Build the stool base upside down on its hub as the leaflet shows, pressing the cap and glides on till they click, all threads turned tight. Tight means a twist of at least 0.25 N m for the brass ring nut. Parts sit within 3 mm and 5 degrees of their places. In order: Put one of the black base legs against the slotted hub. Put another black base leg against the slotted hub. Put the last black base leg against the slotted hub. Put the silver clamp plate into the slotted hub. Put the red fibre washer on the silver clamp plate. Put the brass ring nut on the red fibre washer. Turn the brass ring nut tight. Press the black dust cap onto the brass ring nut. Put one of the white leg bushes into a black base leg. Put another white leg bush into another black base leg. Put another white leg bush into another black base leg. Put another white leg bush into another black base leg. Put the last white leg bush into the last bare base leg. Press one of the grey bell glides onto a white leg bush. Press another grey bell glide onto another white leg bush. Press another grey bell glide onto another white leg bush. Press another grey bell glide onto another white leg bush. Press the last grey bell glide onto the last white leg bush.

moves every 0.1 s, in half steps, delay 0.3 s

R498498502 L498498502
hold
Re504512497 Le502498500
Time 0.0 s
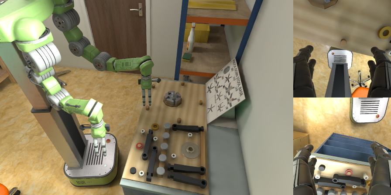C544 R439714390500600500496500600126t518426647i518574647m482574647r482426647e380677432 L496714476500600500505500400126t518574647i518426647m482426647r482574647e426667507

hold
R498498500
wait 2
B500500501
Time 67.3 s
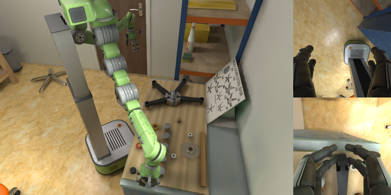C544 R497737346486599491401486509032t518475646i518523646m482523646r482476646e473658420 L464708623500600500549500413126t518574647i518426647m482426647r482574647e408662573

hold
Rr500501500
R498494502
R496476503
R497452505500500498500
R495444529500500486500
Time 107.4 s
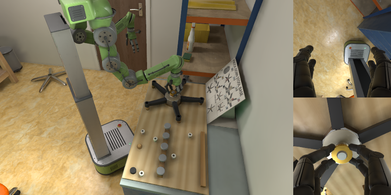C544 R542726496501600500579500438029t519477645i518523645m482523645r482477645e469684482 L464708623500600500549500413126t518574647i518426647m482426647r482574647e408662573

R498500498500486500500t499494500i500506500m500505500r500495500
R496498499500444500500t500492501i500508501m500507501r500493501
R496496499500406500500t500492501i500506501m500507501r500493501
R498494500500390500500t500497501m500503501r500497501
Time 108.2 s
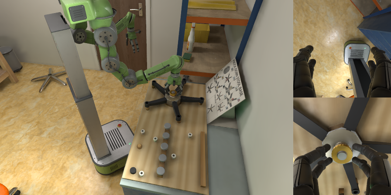C544 R542725496500600500600500505049t519467646i518531646m482532647r482467647e469683482 L464708623500600500549500413126t518574647i518426647m482426647r482574647e408662573

R498498498500388498500
R498500500498386500500
R498500500498386500500
R498498500500386500500
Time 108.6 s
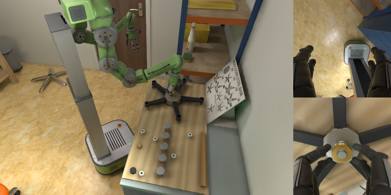C544 R542725496500600501562499579048t519468646i518531646m482532647r482468647e468681482 L464708623500600500549500413126t518574647i518426647m482426647r482574647e408662573

R498498498500386500500
R498498498500386500500
R498500498500386500500
R498500500500386500500
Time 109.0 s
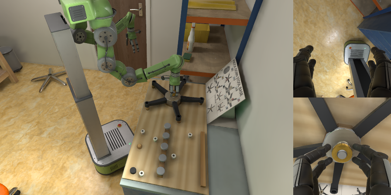C544 R542725496500600500480500598048t519468646i518531646m482532647r482468647e468679482 L464708623500600500549500413126t518574647i518426647m482426647r482574647e408662573

R498500500500386498500
R498498500500388498500
R498498498500386500500
R498498498500386500500
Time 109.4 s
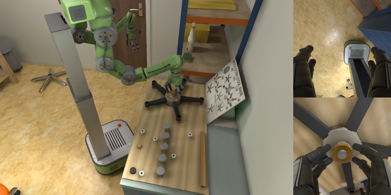C544 R542725496500600500413500549048t519468646i518531646m482532647r482468647e468676482 L464708623500600500549500413126t518574647i518426647m482426647r482574647e408662573

R498498498500386498500
R498498500500386498500
R498500500500388500500
R498500500500386500500
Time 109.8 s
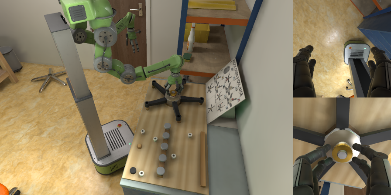C544 R542725496500600500406500466048t519468646i518531646m482532647r482468647e467673482 L464708623500600500549500413126t518574647i518426647m482426647r482574647e408662573

R498498498500386500500
R498498498500388500500
R498498498500386498500
R498500498500386498500
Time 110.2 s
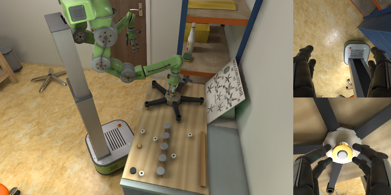C544 R542725496500600500465500406048t519468646i518531646m482532647r482468647e467670482 L464708623500600500549500413126t518574647i518426647m482426647r482574647e408662573

R498500500500400500500
R498498500500444500500
R498498498500482500500
hold
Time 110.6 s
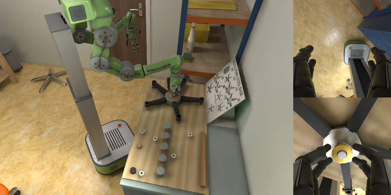C544 R542725496500600500547500412048t519468646i518531646m482532647r482468647e466668482 L464708623500600500549500413126t518574647i518426647m482426647r482574647e408662573

hold
R500498500t500503500i500497500m500496500r500504500
R500496500t500509500i500491500m500490500r500510500
R498498498t500511500i500488500m500488500r500512500
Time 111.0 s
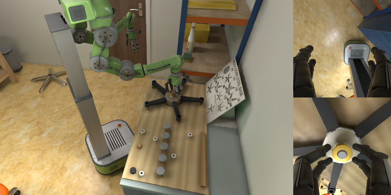C544 R542725496500600500560500420048t519468646i518531646m482532647r482468647e466667482 L464708623500600500549500413126t518574647i518426647m482426647r482574647e408662573

Rt500502500i500496500m500495499r500505499
Rt500511496i500482494m500481493r500519493
Rt500521491i500469486m500468485r500533485
Rt500522491i500468485r500533485
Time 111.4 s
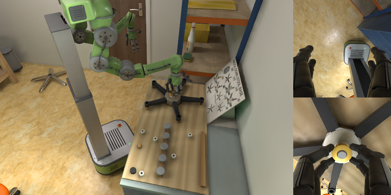C544 R542724496500600500560500420033t519475647i518525647m482525647r482475647e466667482 L464708623500600500549500413126t518574647i518426647m482426647r482574647e408662573

R498498500500508500500t500523490i500465483m500466483r500536482
R498498500500548500500t499520492i500470487m500470487r500532486
R498498500500584500500
R498498500500578500500t499521491i500468485m500468485r500534484
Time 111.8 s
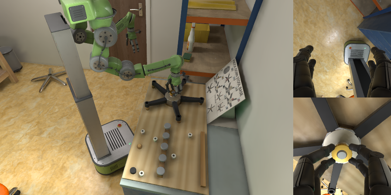C544 R542725496500600500558500419029t519477645i518523646m482522645r482476646e466667482 L464708623500600500549500413126t518574647i518426647m482426647r482574647e408662573

R498498500500552500500t500524489i500464481m500464482r500538481
R498498500500540498500t500523490i500465483m500465483r500536482
R498498500500538498500t499519493i500470487m500470487r500531486
R498498500500538500500
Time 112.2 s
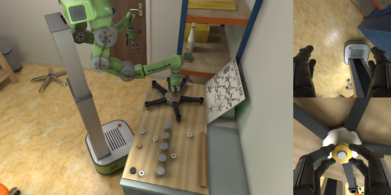C544 R542725496500600500510500401029t519478645i518523645m482522645r482477646e467669482 L464708623500600500549500413126t518574647i518426647m482426647r482574647e408662573

R498498500500542500500i500470486
R498498500500568500500
R498498500500596500500
R498498500500610500500t500521491i500468485m500468485r500533485
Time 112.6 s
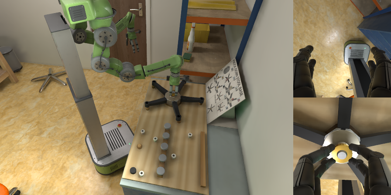C544 R542725496500600500480500402029t519477645i518523645m482522646r482477646e467671482 L464708623500600500549500413126t518574647i518426647m482426647r482574647e408662573

R498498500500614500500t500524489i500464482m500464482r500537481
R498498500500614500500t500527487i500460478m500460478r500541477
R498498500500614498500t499528486i500458476m500459477r500543476
R498498500500612498500
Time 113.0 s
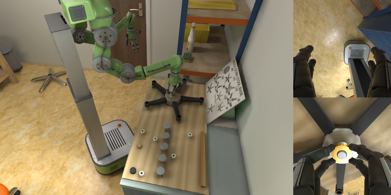C544 R542725496500600500417500445029t519478645i518523645m482522645r482477646e467673482 L464708623500600500549500413126t518574647i518426647m482426647r482574647e408662573

R498498500500612500500
R500498500500612500500
R498498500500614500500
R498498500500614500500
